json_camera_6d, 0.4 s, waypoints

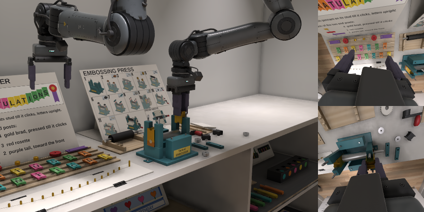R 75 19 1264, -1 98 20, 71 -13 69, 25. L -338 -67 1129, -8 96 27, 88 -6 46, 94. Base. Camera 413, 1 -98 -20
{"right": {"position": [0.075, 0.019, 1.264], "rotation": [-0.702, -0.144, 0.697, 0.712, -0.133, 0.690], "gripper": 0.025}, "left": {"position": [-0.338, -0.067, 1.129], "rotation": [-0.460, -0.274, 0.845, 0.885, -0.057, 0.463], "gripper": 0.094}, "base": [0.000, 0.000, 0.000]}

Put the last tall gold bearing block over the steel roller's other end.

{"right": {"position": [0.075, 0.052, 1.271], "rotation": [-0.704, -0.145, 0.695, 0.710, -0.132, 0.691], "gripper": 0.000}, "left": {"position": [-0.338, -0.067, 1.129], "rotation": [-0.460, -0.274, 0.845, 0.885, -0.057, 0.463], "gripper": 0.094}, "base": [0.000, 0.000, 0.000]}
